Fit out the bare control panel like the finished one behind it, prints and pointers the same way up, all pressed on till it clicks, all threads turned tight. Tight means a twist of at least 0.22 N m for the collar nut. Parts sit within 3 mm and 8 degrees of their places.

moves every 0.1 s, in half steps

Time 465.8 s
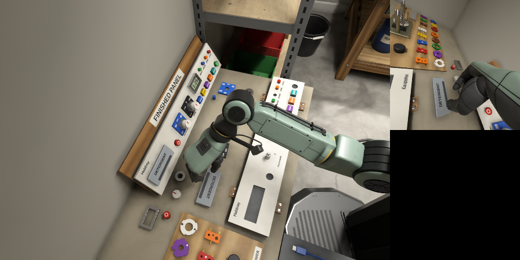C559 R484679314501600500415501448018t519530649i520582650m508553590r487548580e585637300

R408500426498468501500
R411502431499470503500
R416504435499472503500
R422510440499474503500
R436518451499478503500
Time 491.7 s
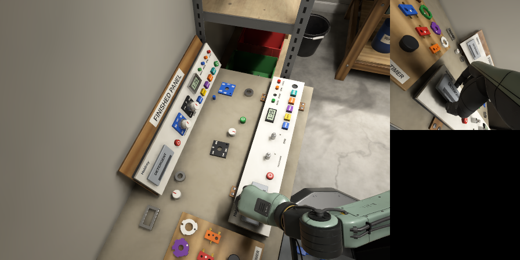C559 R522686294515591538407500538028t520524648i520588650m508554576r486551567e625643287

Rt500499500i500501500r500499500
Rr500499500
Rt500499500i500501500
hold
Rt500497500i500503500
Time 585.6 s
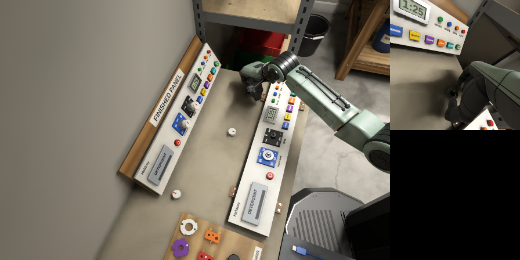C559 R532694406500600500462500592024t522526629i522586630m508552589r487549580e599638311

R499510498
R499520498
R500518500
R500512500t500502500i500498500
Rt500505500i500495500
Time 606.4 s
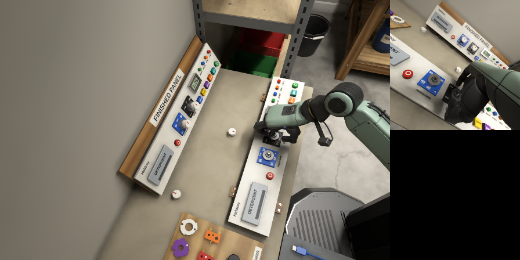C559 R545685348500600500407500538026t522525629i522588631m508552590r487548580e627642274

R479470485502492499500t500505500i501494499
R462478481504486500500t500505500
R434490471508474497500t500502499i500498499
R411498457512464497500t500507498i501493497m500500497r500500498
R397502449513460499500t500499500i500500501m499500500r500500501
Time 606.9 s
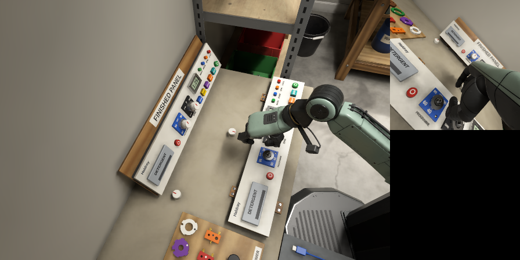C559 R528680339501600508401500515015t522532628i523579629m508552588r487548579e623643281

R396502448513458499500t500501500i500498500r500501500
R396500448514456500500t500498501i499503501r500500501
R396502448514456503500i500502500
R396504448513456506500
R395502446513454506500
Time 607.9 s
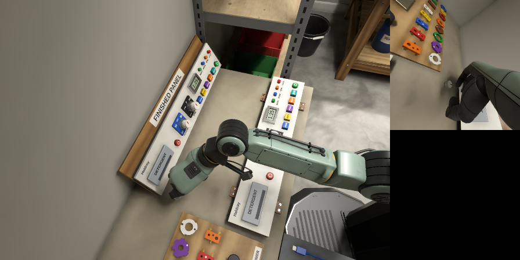C559 R469683311477593529422501437018t522531629i523582630m507552590r487548580e587638294

R428532465507468507500
R456538478504480507500
R480536491500490504500
R496526498
R501514502
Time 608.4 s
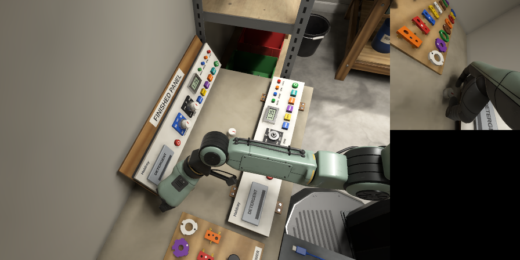C559 R460691306471592528431500427018t522531629i523582630m507552590r487548580e578635295

R501506502
hold
hold
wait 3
R501500497
hold
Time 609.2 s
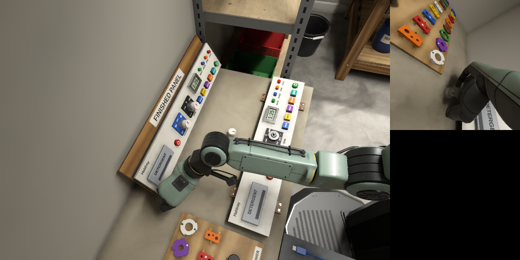C559 R460691306471592528431500427018t522531629i523582630m507552590r487548580e578635295

hold
hold
R501512502500504500500
R501524502500506500500
R500524500
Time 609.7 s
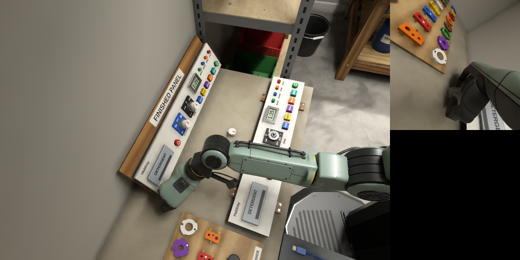C559 R461695306472592528429500429018t522531629i523582630m507552590r487548580e578635295

R500514500
hold
hold
R500500500t500502500i500499500
Rt500505500i500495500
hold
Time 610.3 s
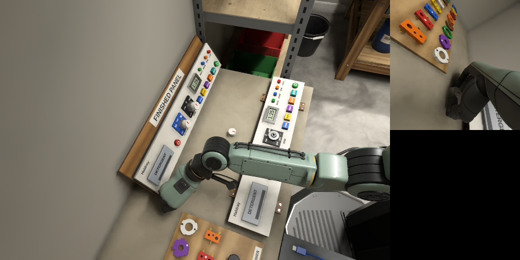C559 R461696306471592528429500429014t522533629i523580630m507552590r487548580e578635295

Ri500495500
Rt500497500i500499500
Rt500500499i500498499m501500499r500500499
Rt501504498i501495498m501500496r500500496
Rt500507497i501493497
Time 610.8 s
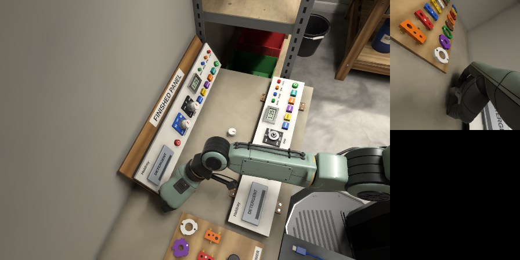C559 R461696306471592528429500429011t523534628i523577630m508552587r487548577e578635295

Rm500500496r500500496
R500496500t500506499i501493498m500500496r500500497
R500488500t501506499m500500496r500500497
R503472501m500500496r500500497
R509456504m500500496r500501497
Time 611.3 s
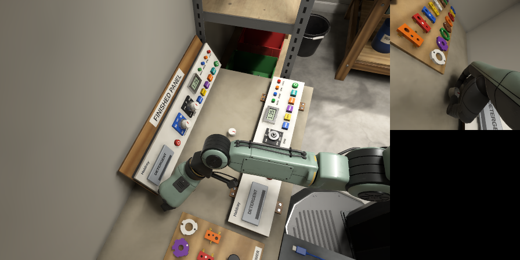C559 R461692306471591528430500429011t522535629i523576630m508552581r487548572e579635295

R534446512500498500500
R561444521500496500500m500500497r500501497
R582456529500496500500
R595472534500494500500m500501498r500501498
R602486535502492499500
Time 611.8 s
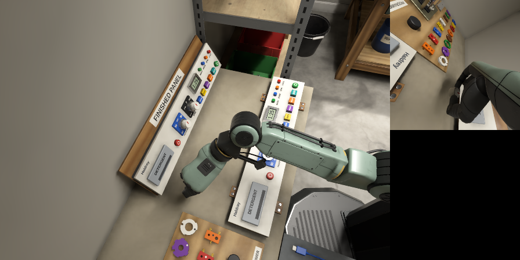C559 R481680313469591527433499426011t522535629i523576630m508553577r487550569e593640294

R603494536501494497500m500501499r500502499
R603496536501494497500
R602494535501494497500
R602494535499494498500
R602496537499494498500
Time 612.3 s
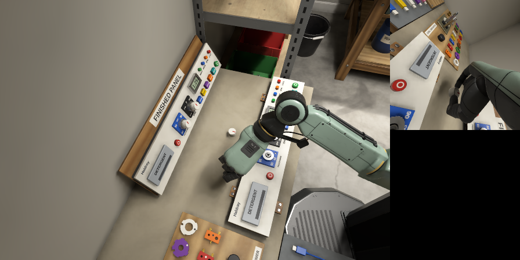C559 R510678323467591525438499422011t522535629i523576630m508554576r487552568e612643289

R602496537501494497500
R598496535501494497500
R589496532501494497500
R575498526501494497500
R552506519
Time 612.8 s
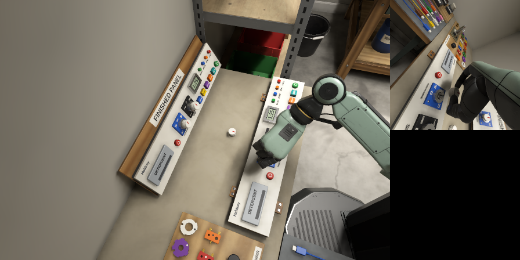C559 R534676331466591523442499418011t522535629i523576630m508554576r487552568e620643283

R531512511
R513514506
R504510502
R500506500
hold
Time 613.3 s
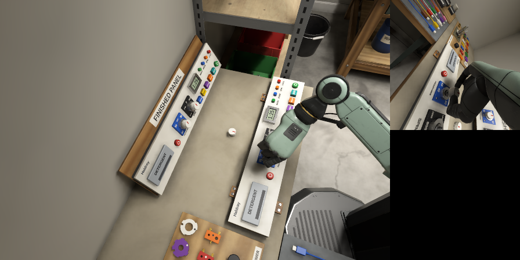C559 R536679333467591523442500418011t522535629i523576630m508554576r487552568e621643281

hold
hold
R500500500500498500500
R500502500
R500504500
R500506500
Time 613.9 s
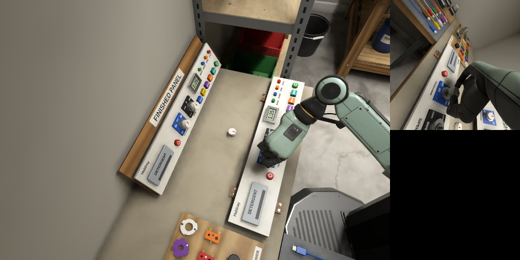C559 R536680333467591523443500418011t522535629i523576630m508554576r487552568e621643281

R500510500
R500512500
R502512499
R502510499
hold
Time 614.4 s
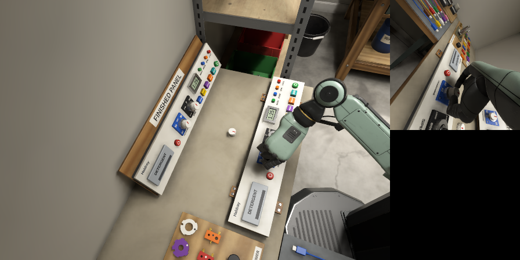C559 R536683332467591523443500418011t522535629i523576630m508554576r487552568e621643281

R500502500
hold
hold
Rt501505498i501495498
Rt500502499i500498499
Rt500499500i500501500
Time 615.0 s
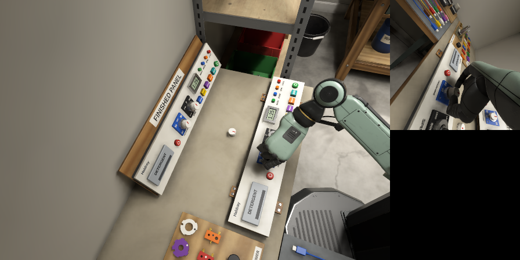C559 R536683332467591523443500418011t522535629i523577630m508554576r487552568e621643281

hold
Rt500498500
Ri500501500
Rt500497500i500502500
hold
Rt500499500i500502500m500500501r500499501
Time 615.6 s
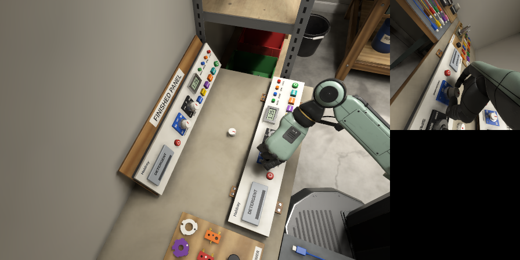C559 R536683332467591523443500418017t522531629i523580631m508554576r487552568e621643281

R500498500t500501500m500499506r500498505
Rm500498509r500499506
R500496500m500499509r500499507
R500494500m500500507r500499506
R500492500r500498505
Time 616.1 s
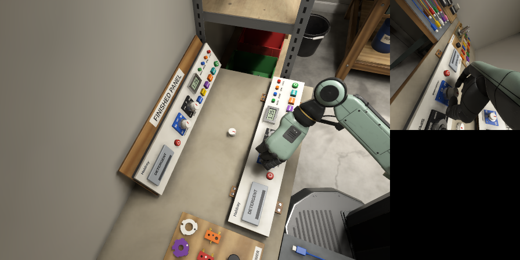C559 R536682332467591523443500418016t522532629i523581631m508552587r487549576e621643281

R497488502t500499500i500501500
R485484514497498495500m500500501
R473486529494494490500r500500501
R460494545489492486500
R448502556487492482500
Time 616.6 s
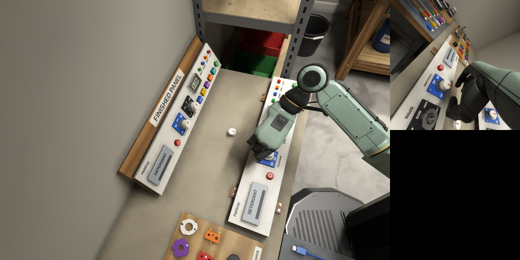C559 R530679340474595516447499415017t522531629i523582631m508552589r487548579e613643292

R446504560487492480500
R446504558489492479500
R447506555489492479500
R454510551491492482500
R458514546492492484500
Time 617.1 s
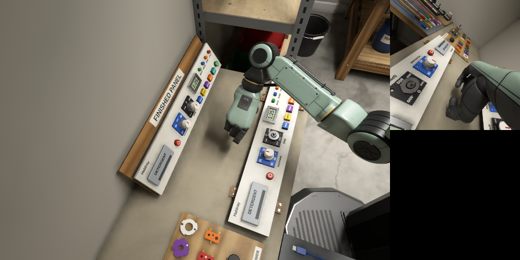C559 R516682355492600504454500411017t522531629i523582631m508552589r487548580e590634317

R464520540493494485500
R470528531495496489500
R481534522497498492500
R490534511
R497528502500500500500
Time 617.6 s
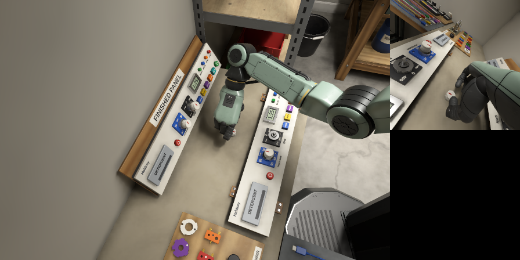C559 R510691361501600500456500410017t522531629i523582631m508552589r487548580e578624328

R500518500
hold
R500502500
hold
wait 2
R500512500500494500500
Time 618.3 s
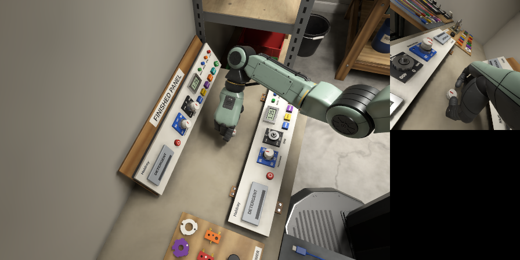C559 R510692361500600500456500410017t522531629i523582631m508552589r487548580e577624329

R501522502500490500500
R500520500
R498514501t500502500i500498500
R500506500t500505500i500495500
Ri500495500
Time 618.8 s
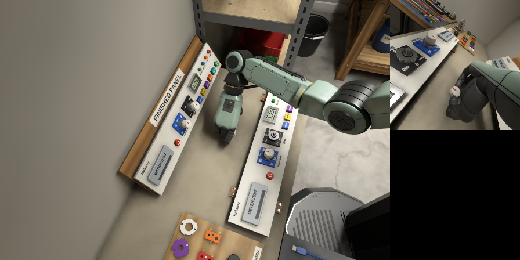C559 R510697361500600500460500408014t522533629i523580631m508552589r487548580e575622330

Ri501495500
Rt500499499i500498499
Rt501502498i501496497m500500497r500500497
Rt501506497i501494496m500500496r500500496
hold
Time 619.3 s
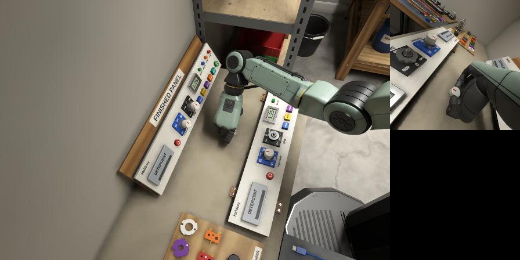C559 R510697361500600500460500408011t523534628i524577630m508552587r487548577e576623330

Rt500507498i501493498m500500496r500500496
R500496500m500500496
R500488500m500500496r500500497
R500470500500502500500m500500496r500501497
R502452499500508500500
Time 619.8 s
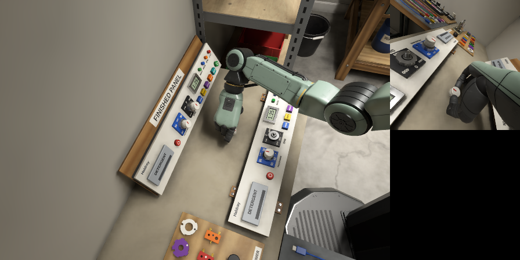C559 R510693361500600500460500408011t523535628i523577630m508552581r487549572e576623330

R510444496500522500500m500500496r500501497
R516446495500536500500
R522460493500548500500m500501498r500501498
R523478492500558500500
R525490491498562501500m500502499r500502498
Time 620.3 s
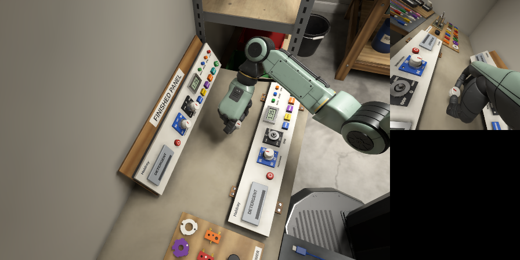C559 R514681360500600501434500425011t523535628i523577630m508553577r487550569e588633320

R525496491498562501500
R525498491500562500500
R526498493500562500500
R525498491500560500500
R523498492500560500500
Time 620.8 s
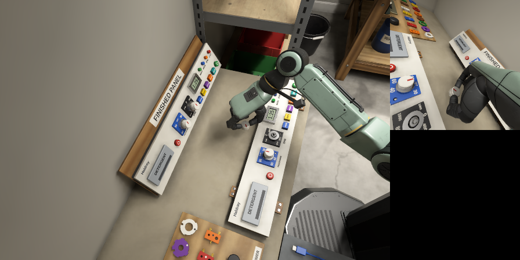C559 R522680358500600500402500482012t523535628i523577630m508554576r487552567e604641303

R523496492500560500500
R523496492500560500500
R522498491502558499500
R522498491502554499500
R521498492500552500500
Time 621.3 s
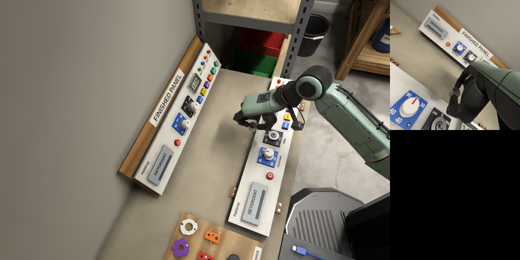C559 R528679355500600500407500538012t523535628i523577630m508554576r487552567e615643288

R520498494500550500500
R518498495502550499500
R519498493500548500500
R518496491500548500500
R519498493500548500500
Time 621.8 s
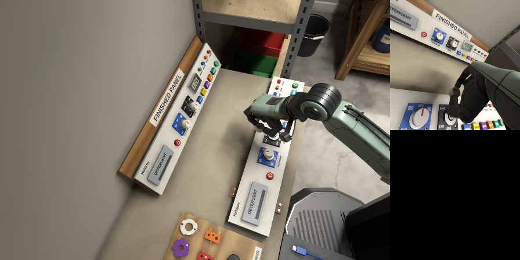C559 R534678354500600500436500576012t523535628i523577630m508554576r487552567e622643282

R519498493500548500500
R519498493500550500500
R519498493499552498500
R519498493499554498500
R522496493501558497500
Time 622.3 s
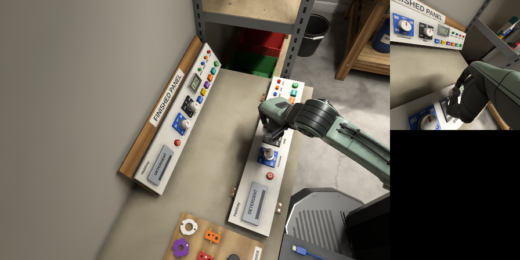C559 R539678352499600500480500598012t523535628i523577630m508554576r487552567e623643283

R523496492499560498500
R521498492499556498500
R519502493499550498500
R513506494499538498500
R510510496499524498500
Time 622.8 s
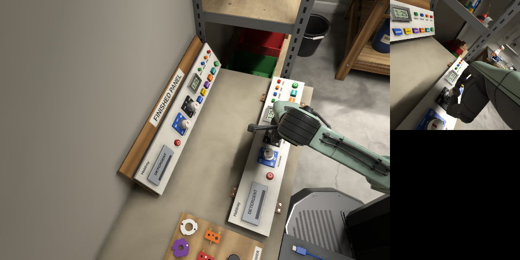C559 R545677350499600501529500596012t523535628i523577630m508554576r487552567e617643286

R503512498499512498500
R500510500
R500506500
R500502500
hold
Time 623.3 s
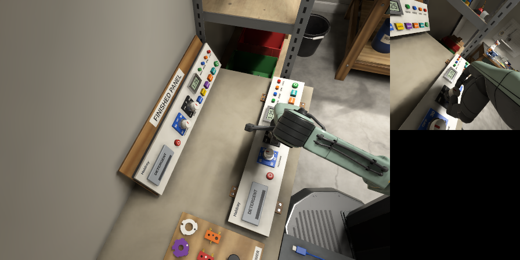C559 R546680350500600500534500594012t523535628i523577630m508554576r487552567e616643286

hold
R500500500500494500500
R500500500500490500500
R500502500
R499502498500498500500
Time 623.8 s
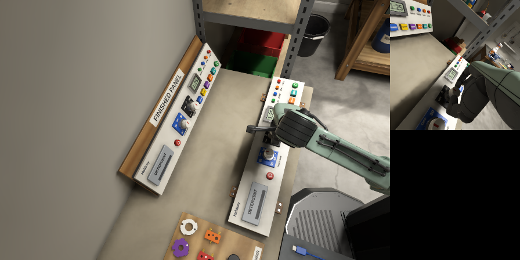C559 R546680350500600500530500595012t523535628i523577630m508554576r487552567e617643286

R499504498
R500506500
R500508500
R500510500
R500512500
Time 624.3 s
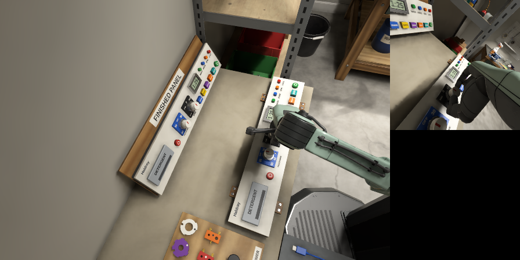C559 R545682350500600500529500596012t523535628i523577630m508554576r487552567e617643286

R500512500
hold
hold
R500500500
hold
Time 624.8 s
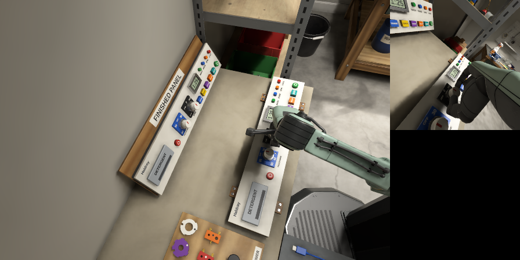C559 R545683350500600500529500596012t523535628i523577630m508554576r487552567e618643286

Rt500505498i501495498
Rt500502499i500498499
Rt500499500i500501500
hold
Rt500498500
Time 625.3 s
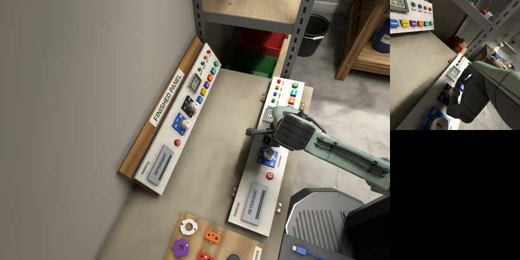C559 R545683350500600500529500596014t522534628i523578631m508554576r487552567e618643286

Ri500501500
Rt500498500i500502500
Rt500498500
Rt500499500m500499502r500499502
Rm500499506r500498506
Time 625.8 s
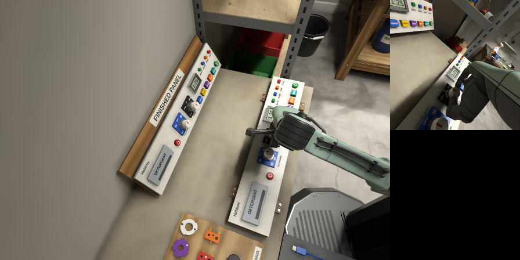C559 R545683350500600500529500596017t522531628i523580631m508554576r487552568e618643286

R500498500m500500507r500497508
R500496500m500500507r500498508
R500494500m500500507r500499506
R500492500m500499506r500500504
R500486500
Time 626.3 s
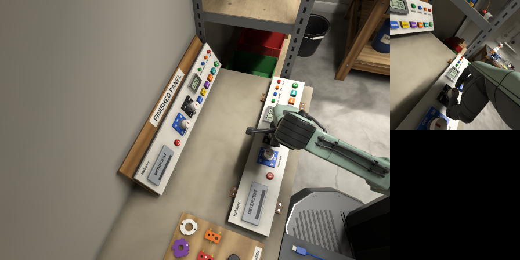C559 R545682350500600500529500596016t522531628i523580631m508553588r487548579e617643286

R494474502
R484464505r500500501
R470466512m500500501
R461472517
R465480515
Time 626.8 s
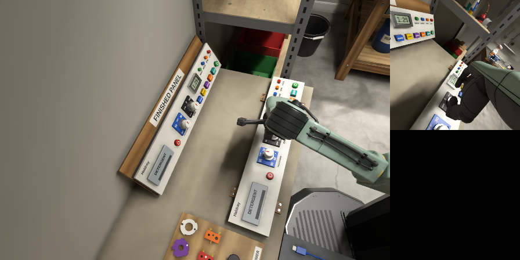C559 R538673352500600500529500596016t522531628i523580631m508553590r487549580e610643289

R476488511
R489494505
hold
hold
R500500500
Rt500501500i500501500
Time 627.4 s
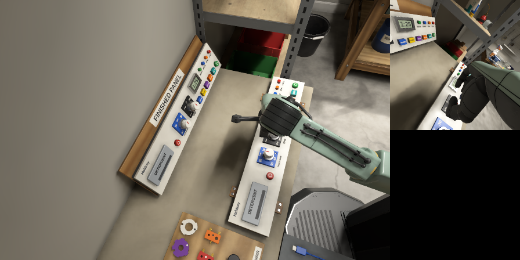C559 R536672353500600500529500596016t522532628i523580631m508553590r487549580e606642291

Rt515508503i499510504m499500506r500500501
Rt543528500i500538510m498513537r500499519
Rt556550487i503567501m496564560r496531556
Rt542565469i508574482m498616533r492592555
Rt508566460i510550476m500615491r492616518
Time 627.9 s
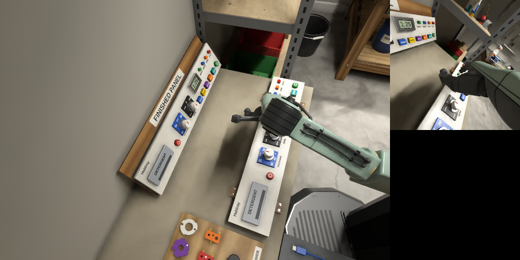C559 R536672353500600500529500596041t585590611i528659628m504642649r480607645e606642291

Rt491545468i509522483r496587484
Rt488521485i505504496m501515489
Rt495501502i498488512m500491507r499510492
Rt495483513i489453531m499444525r500478514
Rt485465517i489417533m500394502r504416516
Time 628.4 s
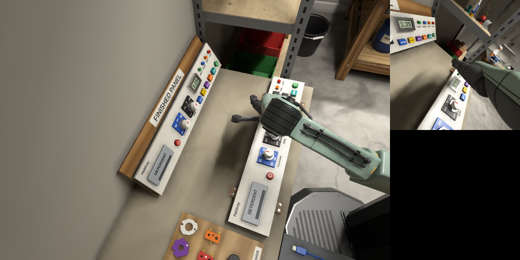C559 R536672353500600500529500596010t570612599i526640642m505643647r478653633e606642291

Rt471452510i494409517m502394462r508387476
Rt462449495i499439502m503434445r508414444
Rt472464493i500474497r504466445
Rt484483493i500494499
Rt494496497i500496499m500499493r500500491
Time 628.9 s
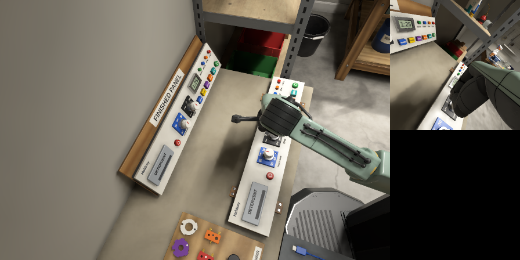C559 R536672353500600500529500596000t530556598i522565651m508552595r486548582e606642291

R499498498t498498499i500496499m500500494
R497482492500494500500t498498499m500500496
R495466482500486500500t498498499i501497499
R493464459500470500500t498499499i501496499
R488468439500454500500i501496499
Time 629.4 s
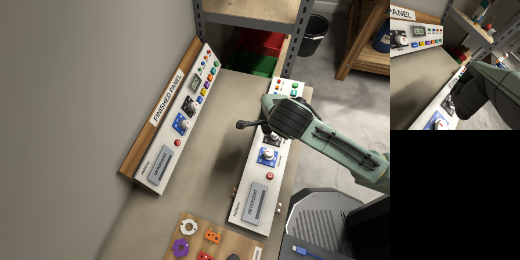C559 R535666349500600500517500599000t528553597i523560650m508552590r486549580e608643289

R485470427498446501500
R484470422498444501500
R484472422500444500500
R482472424498444501500
R481472425498442501500
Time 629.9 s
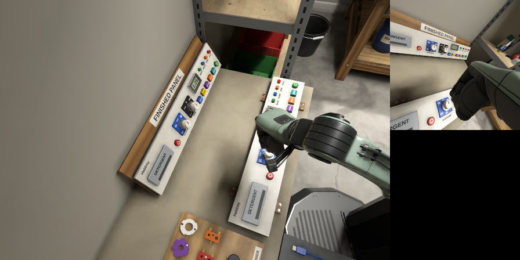C559 R530657326500600501460499592000t527553597i523558649m508552590r486549580e619643285

R483474425497444499500
R485476436497452499500
R488480448498462501500
R491486463498472501500
R494492475497482499500
